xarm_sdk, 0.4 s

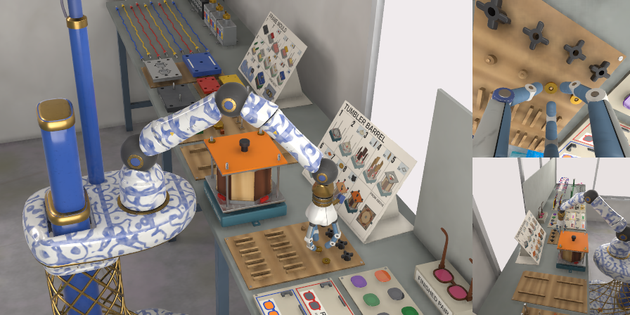R 525 -283 36, 0 0 -100, -6 -100 0, 33, tips 0 -25 146, 21 12 147, -21 13 147. Base. Camera -224 -1748 1349, 27 80 -53, 95 -32 0
arm.set_servo_cartesian([525.1, -283.1, 36.4, 179.9, 0.0, -3.5])
arm.set_gripper_position(199)
arm.move_thumb(0.0, -24.6, 146.1)
arm.move_index(21.3, 12.2, 146.7)
arm.move_middle(-21.3, 12.5, 146.9)
base.move(0.0, 0.0, 0.0)

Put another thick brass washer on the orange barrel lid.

arm.set_servo_cartesian([524.3, -282.9, 17.0, 179.9, 0.0, -3.1])
arm.move_thumb(0.0, -24.7, 146.1)
arm.move_index(21.1, 12.0, 146.6)
arm.move_middle(-21.3, 12.4, 147.0)
base.move(0.0, 0.1, 0.0)
